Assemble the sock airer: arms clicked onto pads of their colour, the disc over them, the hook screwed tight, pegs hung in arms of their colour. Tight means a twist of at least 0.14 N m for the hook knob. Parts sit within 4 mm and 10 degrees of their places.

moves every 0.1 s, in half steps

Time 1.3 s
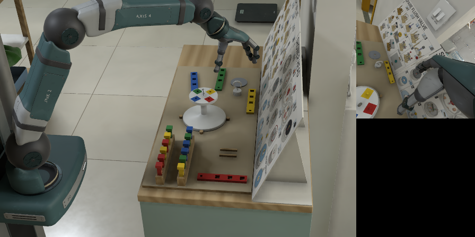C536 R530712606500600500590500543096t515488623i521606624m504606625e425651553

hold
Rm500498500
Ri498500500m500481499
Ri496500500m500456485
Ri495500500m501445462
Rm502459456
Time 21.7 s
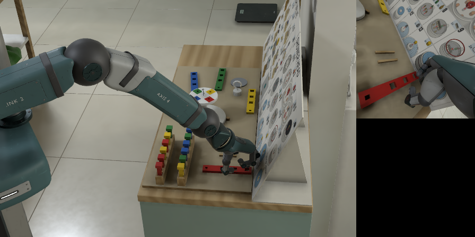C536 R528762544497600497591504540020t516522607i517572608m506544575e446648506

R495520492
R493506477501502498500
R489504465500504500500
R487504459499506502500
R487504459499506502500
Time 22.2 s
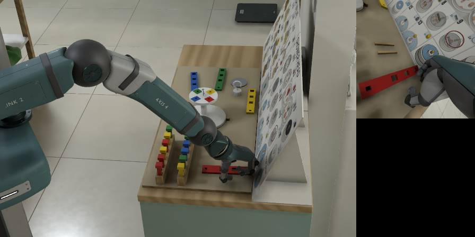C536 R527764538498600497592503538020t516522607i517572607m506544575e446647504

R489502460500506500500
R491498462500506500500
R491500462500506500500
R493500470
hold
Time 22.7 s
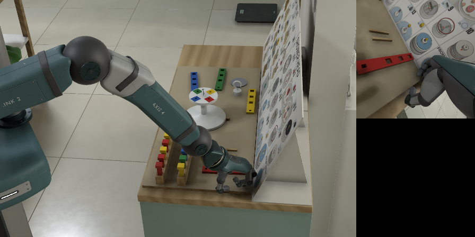C536 R524765529498600498594503533020t516522607i517572608m506544575e447643500

R499492495
R499482497
R501472498
R500462500
R500468500
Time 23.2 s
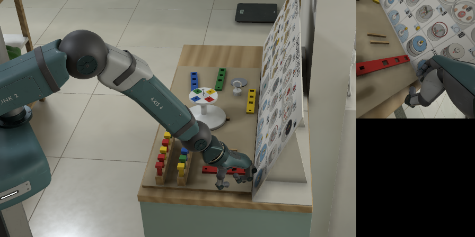C536 R524759528498600497594503533020t516522607i517572608m506544575e446638499

R500484500
hold
hold
hold
R498494518492488502500
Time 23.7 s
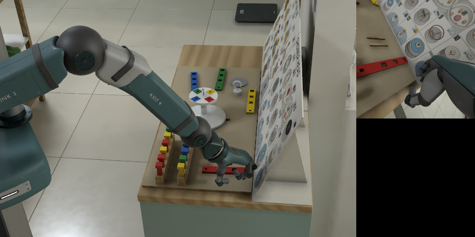C536 R524757528498600497594503533020t516522607i517572608m506544575e445636499

R500488538485474502500
R503482560476456504500
R502480577472446504500
R502488574473446502500
R503498560477456503500
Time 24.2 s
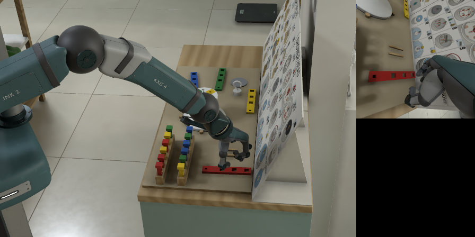C536 R525753543500597476574516565020t516522607i517572608m506544575e444641507

R501516536487474502500
R500528516
R498522503500498500500
hold
hold
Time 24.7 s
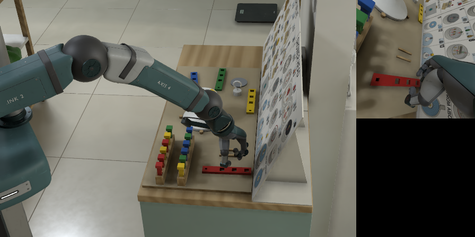C536 R525758547503595470566521572020t516522607i517572608m506544575e444647510

hold
R500516500
R499530502
R499532502501500498500
R498522499
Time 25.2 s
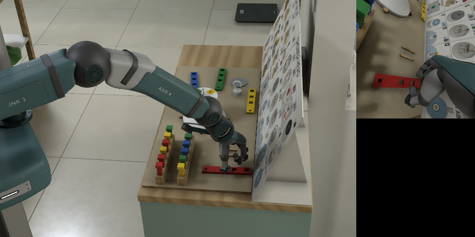C536 R525763548503596471566520572020t516522607i517572608m506544575e444651510

R496512488500502500500
R492502479
R490500475500504500500
R488498474
R491500473500504500500
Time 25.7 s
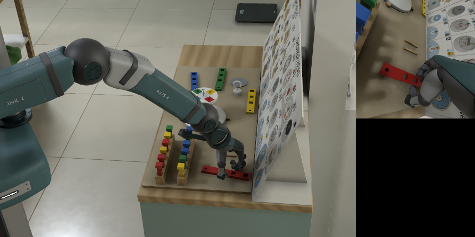C536 R523764542502596471568520571020t516522607i517572608m506544575e445648508

R491498473
R491500473500504500500
R490500475
R493500484500502500500
R499498495
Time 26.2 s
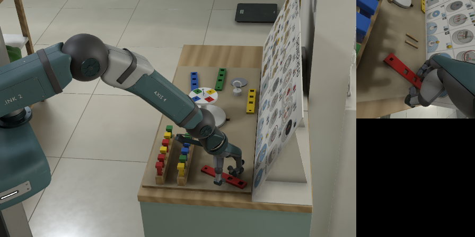C536 R521764536502596471570520569020t516522607i517572608m506544575e445644506

R500488500
R502476501
R502468501
R500466500
R500478500
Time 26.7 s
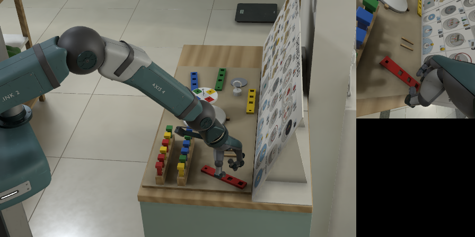C536 R521757537502596471570520569020t516522607i517572608m506544575e444640505

hold
hold
hold
R485494509504500498500t500499500
R469488523506502494500
R454484537511502490500
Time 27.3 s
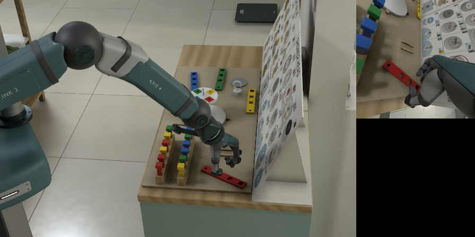C536 R518756539504596473570517569021t516522607i517572608m506544575e442636506

R445484544513504489500
R449494541515504491500
R461506533511502493500
R479522520
R493528507
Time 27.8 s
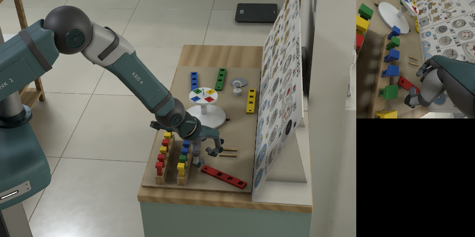C536 R508756548510598483573505569021t516522607i517572608m506544575e438631511

R498522503
hold
hold
hold
hold
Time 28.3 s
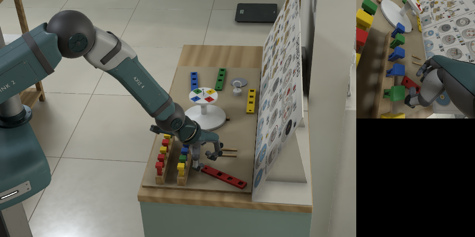C536 R507759549510598483573505569021t516522607i517572608m506544575e439633511

R498516499501502498500
R498534499
R498536499
R500526500
R498514499500500500500
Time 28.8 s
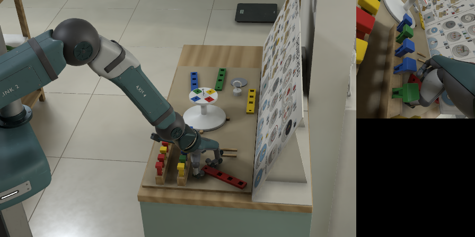C536 R507766549510598483573504568021t516522607i517572607m506544575e440639512

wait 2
Rt501505499i501495500
R498500499
hold
Rt500502500i500496501
Ri500496500
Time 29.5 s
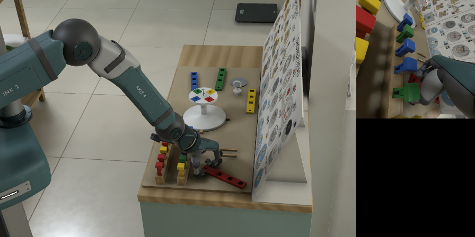C536 R507766549510598483573504568014t517526606i518567607m506544575e440639512

Rt499497500i500496500
Rt500496500i501495500
hold
Ri500495500
Ri500495500
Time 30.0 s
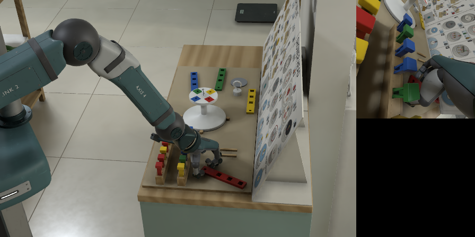C536 R507766549510598483573504568014t517523606i518562608m506544575e440639512

Ri500495500
Rt500505499i501496498m500500499
Rt501511497i502492495m500500497
Rt501515495i503488492
Rm500500497
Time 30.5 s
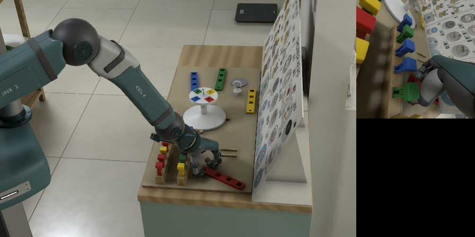C536 R507765548510598483573504568011t518526607i519562609m506544572e440638512

R502498501i502486491m500500497
R502494501m500500497
R500490500m500500497
R501482498
R501474498i501485491m501500497
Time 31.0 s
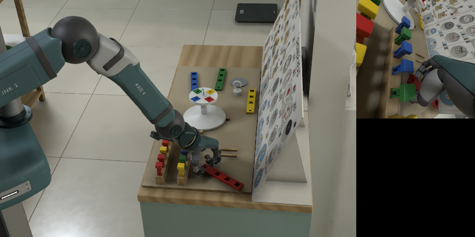C536 R507763549510598483573504568010t519528607i520562609m506544568e440637512

R500466500
R500454500m500500497
R498448499
R498448499t498510494m500501498
R500456500
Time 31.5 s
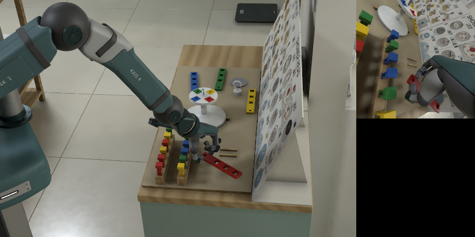C536 R507752549511598483573504568010t519528608i518562609m506544564e437628510

R500468500
R500482500
R501492498
hold
hold
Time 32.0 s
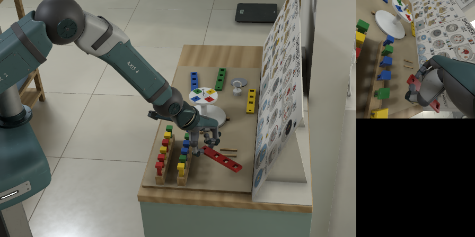C536 R507747548510598483573504568010t519528608i518562609m507545564e435624509

R500500500
R492492498
R482480491
R468462483
R455448475
R446438469
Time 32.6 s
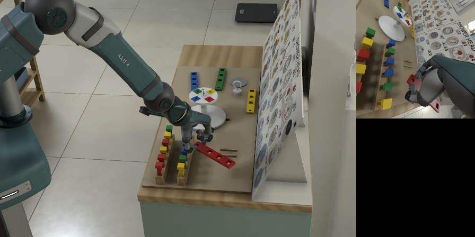C536 R501740545511598483573504568010t519528608i518562609m507545564e431616507

R444436468t497510494m500500499
R451444472
R463458480
R478476486
R491490495
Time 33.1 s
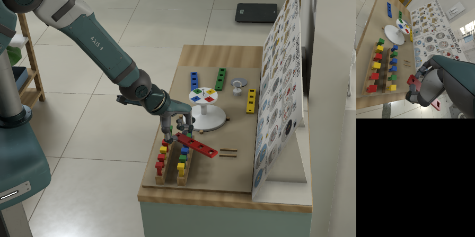C536 R490727539511598483573504568010t518528608i518562609m507545563e421602502

hold
hold
hold
B500500497
B500500488
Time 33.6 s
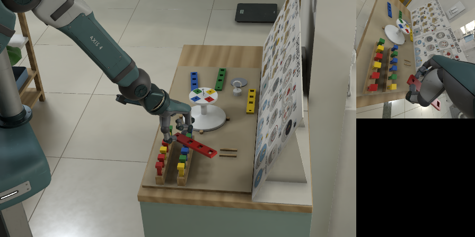C536 R490727538510598483573504568010t518528608i518562609m507545563e420602501

B500500475
R499500497 B500500461
R500500496 B500500449
B500500439
B500500431
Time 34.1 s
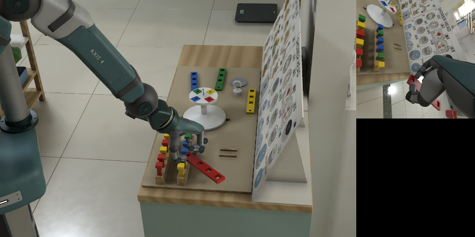C536 R497727515507598482584504554010t518528608i518562609m507545563e422602492

B500500426
R498498499500502500500 B500500424
B500500424
B500500426
R500500500500500500500t497510493 B500500431
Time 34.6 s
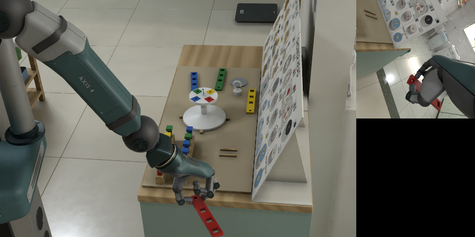C536 R499727476501598481596504528010t518528607i518562609m507545563e421602475

B500500438
B500500448
B500500459
B500500472
B500500486
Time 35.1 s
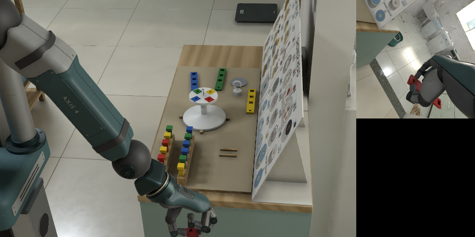C536 R496727455498598481599504513010t517528607i518563609m507545563e418602465

R501500503 B497500496
B490500500
B479500501
B469500501
B459500501
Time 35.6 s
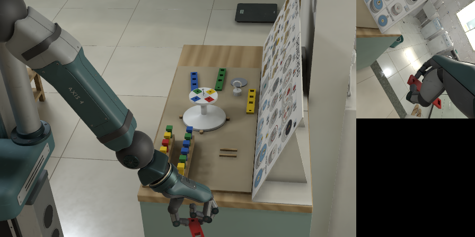C536 R498727465498598481599504513010t517528607i518563609m507545563e419602472

B451500500
B443500500
B438500500
B434500500
B432500500
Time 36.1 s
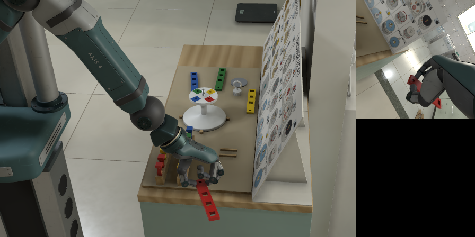C536 R503727497498598481599504513010t517528607i518563609m507545563e424602502

B430500500
B431500500
B434500500
Rt498509495i503484490 B439500500
B444500500
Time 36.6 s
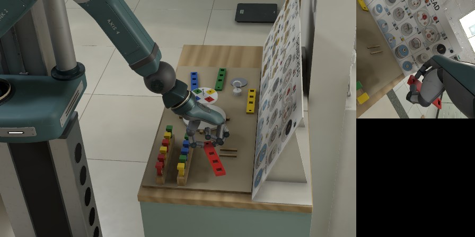C536 R508727531498598481599504513010t517528607i518563609m507545563e429602538

B451500500
B460500501
B469500501
B479500500
B490500500
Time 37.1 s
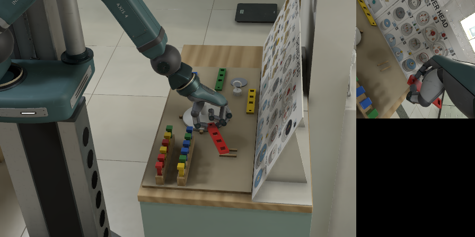C536 R511727549498598481599504513010t517528607i518563609m507545563e432602557

B498500504
B500500514
B500500528
B500500542
R500498504 B500500554
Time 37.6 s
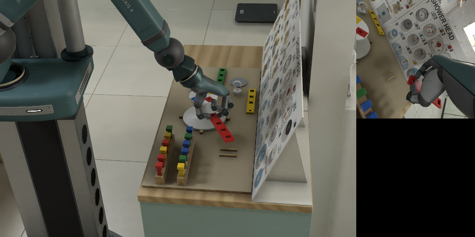C536 R513727562500598481597504522010t517528607i518563609m507545563e434602562

R500498500500498500500 B500500563
R499500502 B500500570
B500500575
B500500576
B500500576
